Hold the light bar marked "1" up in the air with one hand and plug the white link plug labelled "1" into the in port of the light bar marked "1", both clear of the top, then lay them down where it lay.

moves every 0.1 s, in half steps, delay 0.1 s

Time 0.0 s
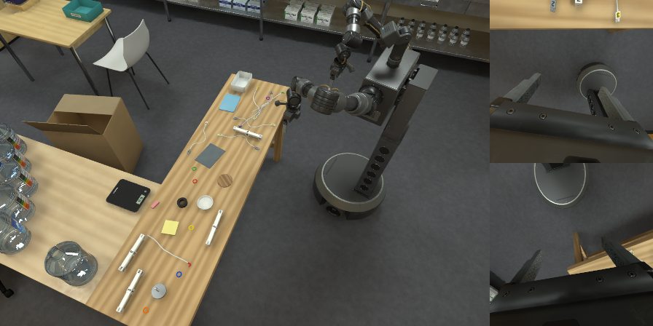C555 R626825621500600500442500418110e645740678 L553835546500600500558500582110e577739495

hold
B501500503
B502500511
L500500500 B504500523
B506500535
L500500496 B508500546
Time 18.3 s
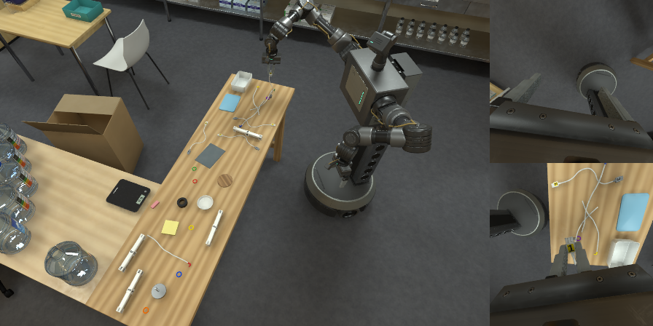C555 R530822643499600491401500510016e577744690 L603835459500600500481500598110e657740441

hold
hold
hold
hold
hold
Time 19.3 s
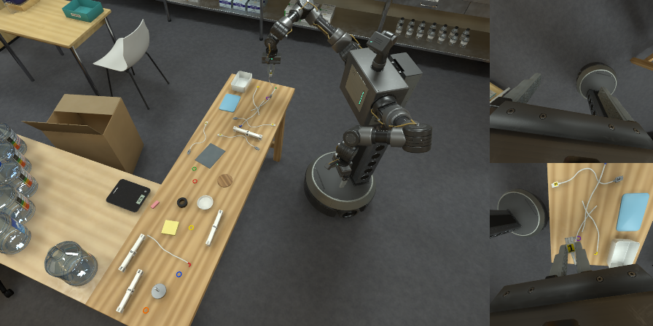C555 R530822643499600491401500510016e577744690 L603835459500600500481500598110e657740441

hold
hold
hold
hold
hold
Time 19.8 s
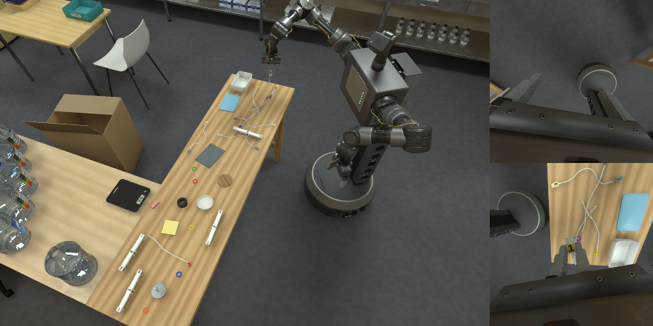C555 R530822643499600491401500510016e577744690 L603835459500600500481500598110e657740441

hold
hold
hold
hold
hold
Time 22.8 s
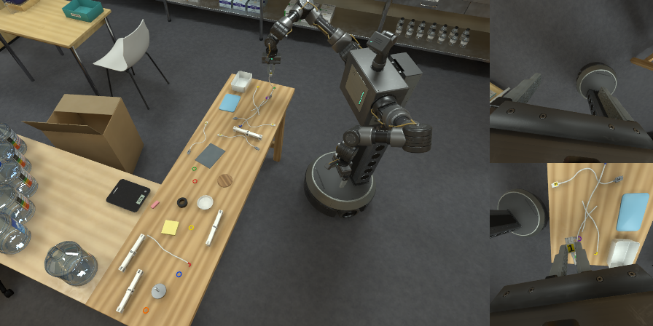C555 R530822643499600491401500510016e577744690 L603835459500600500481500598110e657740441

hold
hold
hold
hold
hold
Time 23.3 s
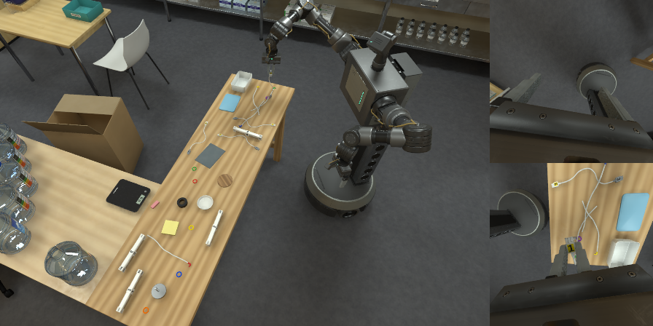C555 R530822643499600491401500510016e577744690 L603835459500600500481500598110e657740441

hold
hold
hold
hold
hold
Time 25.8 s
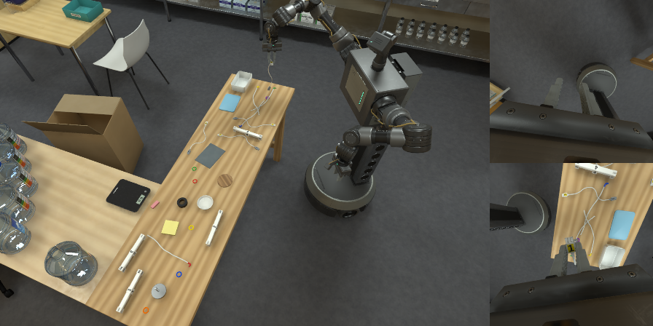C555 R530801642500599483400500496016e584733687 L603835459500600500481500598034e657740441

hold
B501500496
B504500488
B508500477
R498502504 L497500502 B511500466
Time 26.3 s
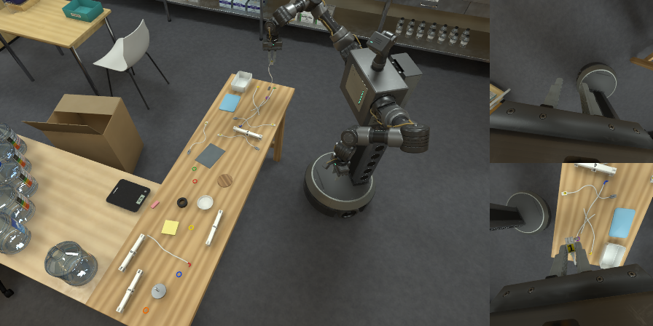C555 R531801645500599484400499498016e585733689 L600835460500600500484500599034e654740441

R496502505499500498500 L495500503 B514499455
B517499447
R500500504 L498498504 B520499440
B523499433
B524498428
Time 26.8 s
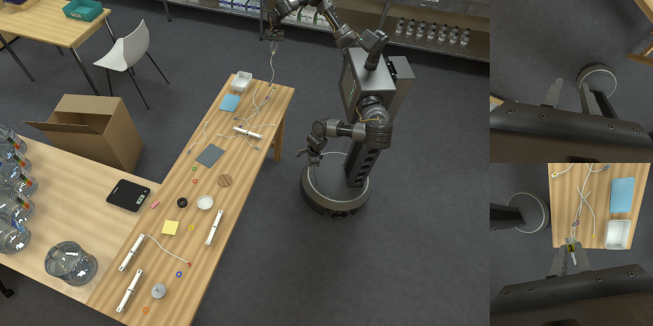C555 R535801667498599483401500515016e596733702 L572835474500600500500500600034e621739446

L499500503 B525498423
B526498421
R504500502 B527498419
B526498420
B526498421
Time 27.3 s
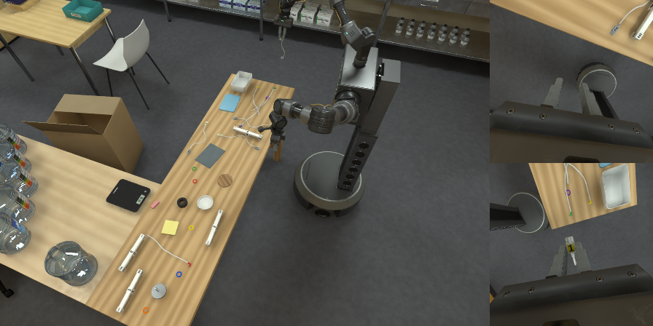C555 R552801707493599485411500545016e619733720 L527835512500600500531500595034e570739467

B525498424
B524498428
B521498436
B519499442
R501498497 B516499451
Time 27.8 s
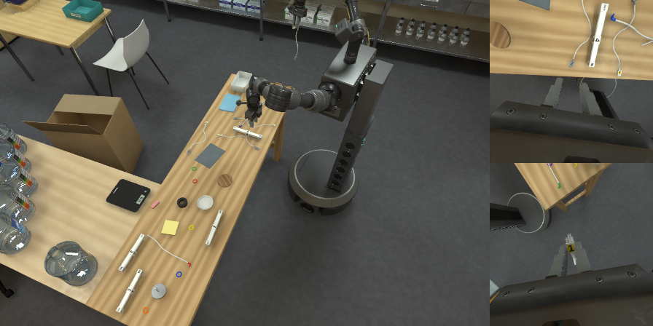C555 R576802735489599487426500567016e644733730 L500835554500600500555500583034e528739500

B514499459
L501500495 B511499467
R499498498 B507499478
R499498498 B503499490
R498498497 L501498495
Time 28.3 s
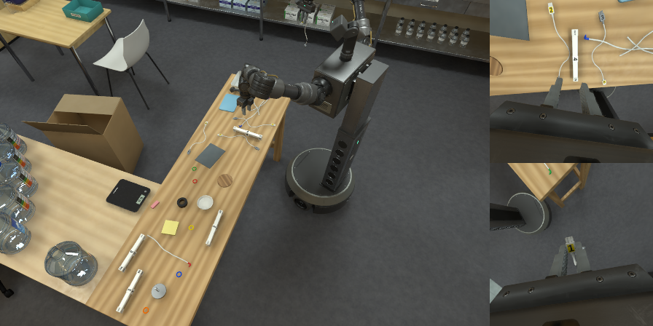C555 R589802746487599489434500576016e658733732 L491835574500600500565500576034e511739520

hold
hold
hold
hold
L501500502
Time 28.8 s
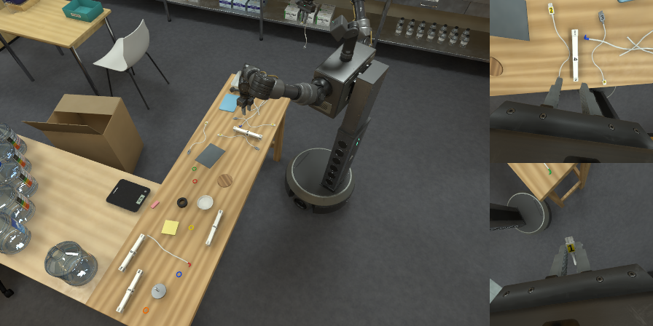C555 R589801745487599489434500576016e658733732 L491835574500600500565500576034e511739521

hold
hold
hold
hold
B500500500
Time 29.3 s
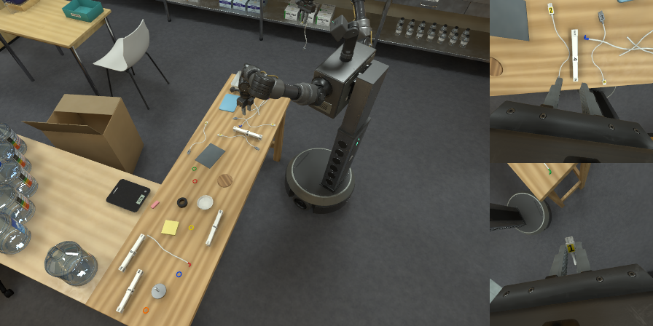C555 R589801745487599489435500576016e658733732 L491835574500600500565500576034e511739521

hold
hold
hold
hold
hold
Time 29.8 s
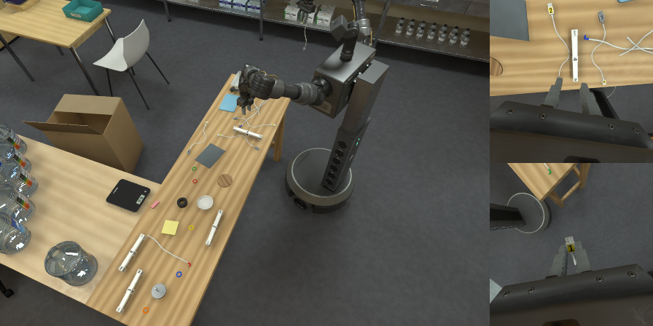C555 R589801745487599489435500576016e658733732 L491835574500600500565500576034e511739521

hold
hold
hold
hold
hold
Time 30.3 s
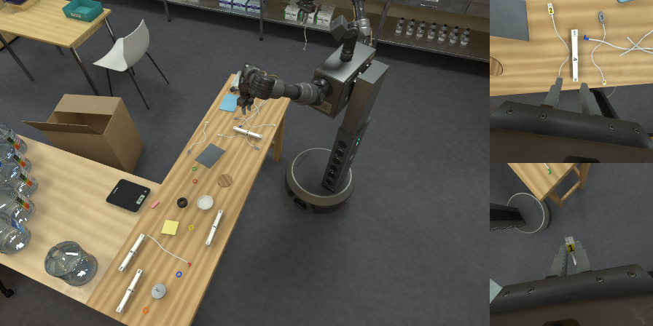C555 R589801745487599489435500576016e658733732 L491835574500600500565500576034e511739521

hold
hold
hold
hold
hold
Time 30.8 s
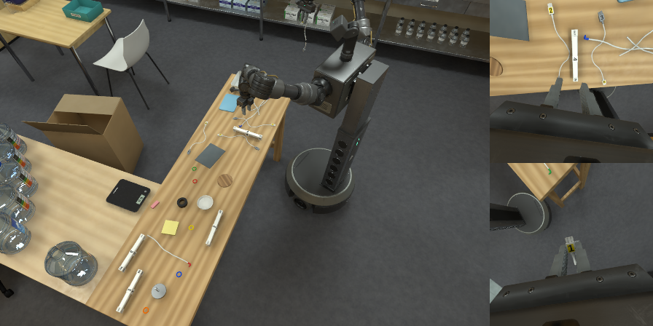C555 R589801745487599489435500576016e658733732 L491835574500600500565500576034e511739521

hold
hold
hold
hold
hold
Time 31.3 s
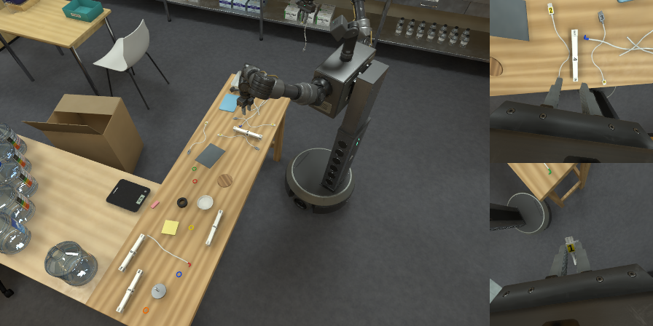C555 R589801745487599489435500576016e658733732 L491835574500600500565500576034e511739521

hold
hold
hold
L495494491508498502500
L489488481516496504500
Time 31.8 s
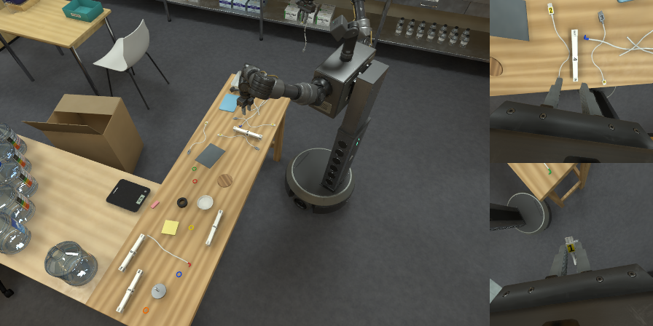C555 R589801746487599489435500576016e658733732 L491835574500600500565500576034e511739521

L487488478528494505500
L488492479535494505500
L492504493539496503500
L497512511538498499500
L500520532537502497500e508608447
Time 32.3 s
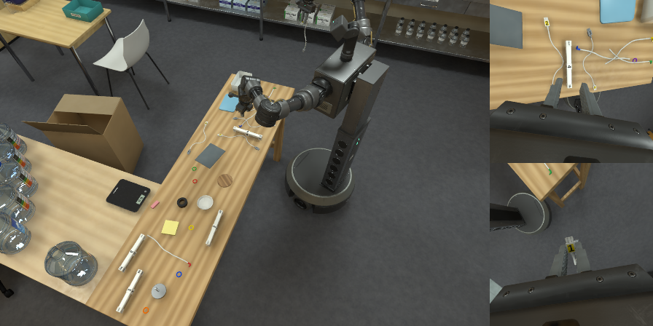C555 R589801745487599489434500576016e658733732 L489834570496596529562480576034e517758497

L504522551537506497500e507582468
L510522566536510495500e497568488
L516520579535514493500e485566502
L521518592533516493500
L524518602531518494500
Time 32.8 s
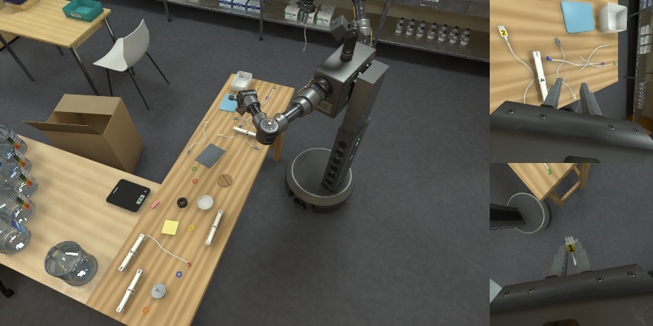C555 R589801745487599489435500576016e658733732 L491839586505581558566454559034e517781490

L528512608528522493500e450632561
L532506611525524495500e449624583
L539502611520526495500e454604592
L546502607518526494500e458584599
L548498602514526496500e462566603
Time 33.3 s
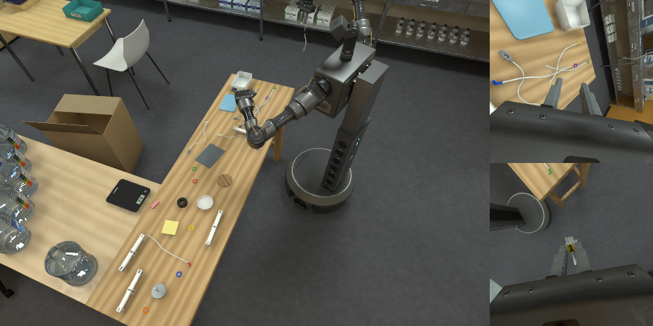C555 R589801745487599489435500576016e658733732 L500842615523565572573439532034e504812507

L553498599511526498500e465548603
L559498598509526499500e467524602
L562498596507528500500e470512600
L567498591504528502500e472500604
L569502587502528503500e477496608
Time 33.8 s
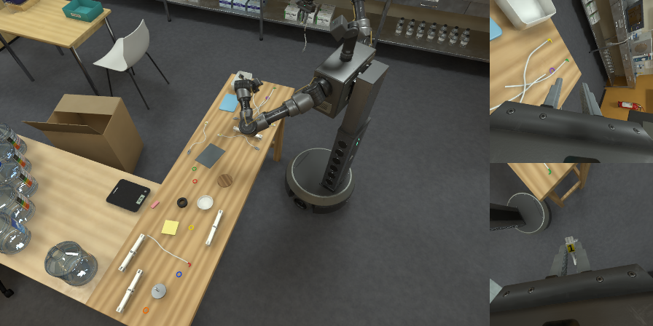C555 R589801745487599489435500576016e658733732 L514841641542559569577437508034e495823534

L574506584499530505500e483492614
L578510579495530507500e486480619
L580516574493532511500e489464617
L579524568490532515500e498460619
L575532558488530519500e504454615
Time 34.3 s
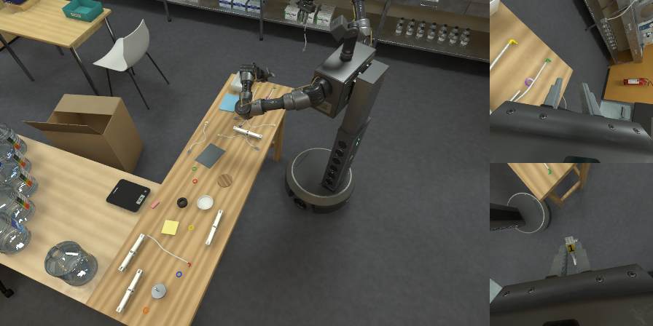C555 R589801745487599489435500576016e658733732 L534844662555565553580442488034e490819564

L568538549487528521500e511448611
L556542541486526524500e517444606
L542546533483522526500e526450601
L528548525484520528500e528442592
L518548522485518530500e533446585
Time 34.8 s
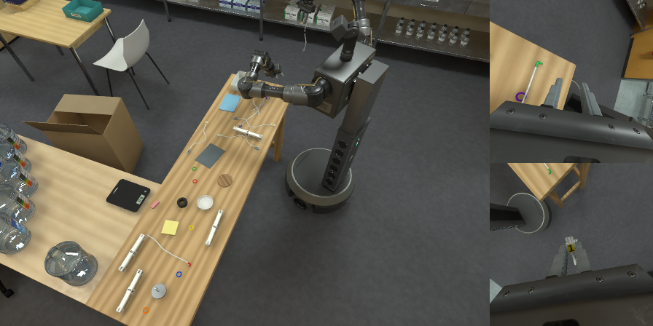C555 R589801746487599489435500576016e658733732 L549856674550581530586456475034e494806593

L504546519486516531500e535442581
L495546515485516534500e541446578
L483540514486514536500e547444570
L472536516488512535500e546450563
L463528517491510536500e546452556
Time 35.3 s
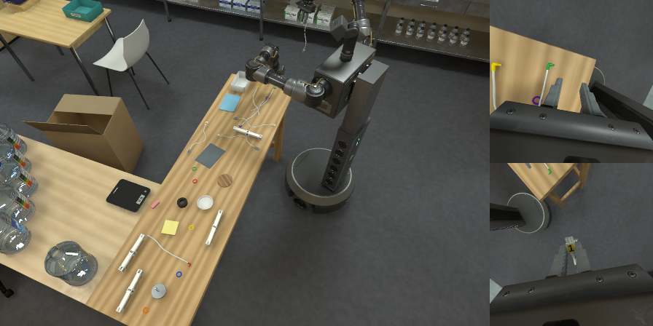C555 R589801746487599489435500576016e658733732 L548867679527596512592479466034e504792614

L461522516491508536500e549452553
L464512514494506529500e543464542
L474506511496504521500
hold
L496500500500502504500
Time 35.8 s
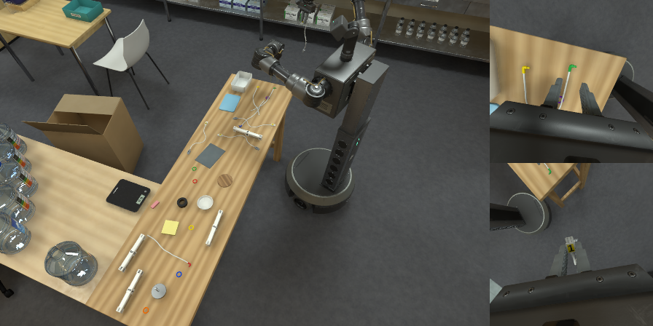C555 R589801746487599489435500576016e658733732 L540872682504600505592498461034e514782626

hold
L500500500500500500500
hold
hold
hold
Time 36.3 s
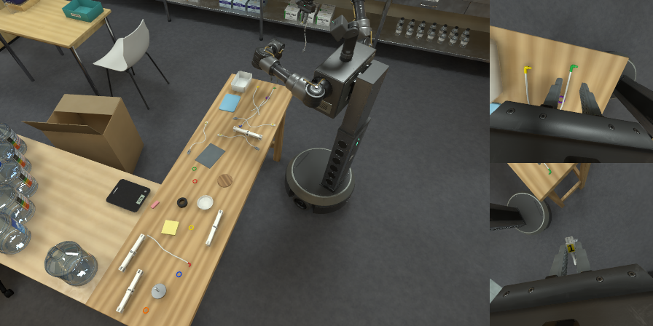C555 R589801746487599489435500576016e658733732 L539872683502600505592500461034e515782627

hold
L499518498500500500492
L499538498
L498560501
L499570503
L499564503
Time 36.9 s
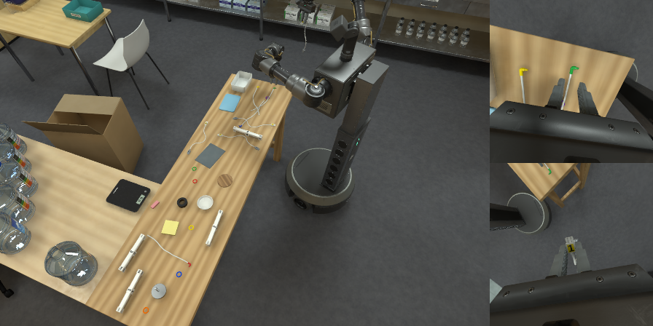C555 R589801745487599489435500576016e658733732 L539877682502600505592500461026e515787627

L501546502
L501528502
L502518499
L500508500
hold
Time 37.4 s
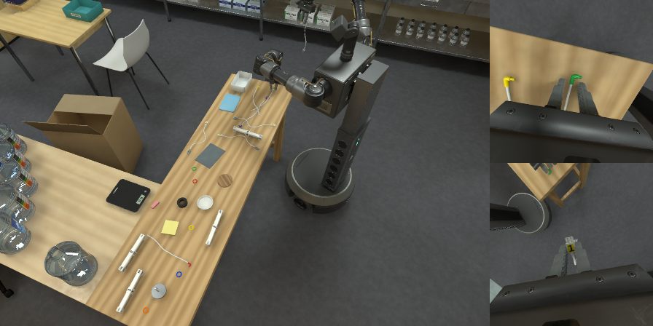C555 R589801746487599489435500576016e658733732 L539890683502600505592500461026e517795629

hold
L500498500500500500481
hold
hold
L499500498
hold
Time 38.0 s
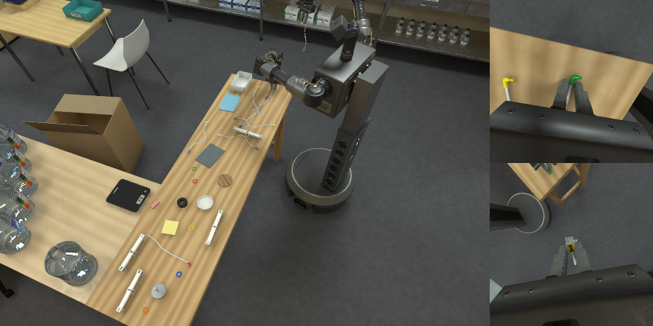C555 R589801746487599489435500576016e658733732 L539890683502600505592500461008e517795629

L500500500500500500497
L502498499
L503490498500508500500
L504480495500516500500
L514480485500524500500e495472499
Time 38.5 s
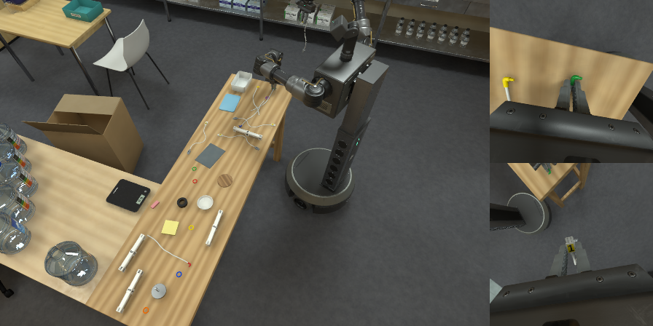C555 R589801746487599489435500576016e658733732 L540890683502600505591500459007e517795629

L529486474500530500500
L538494469500534500500
L538498469500534500500
L537502467500534500500
L535504468500534500500
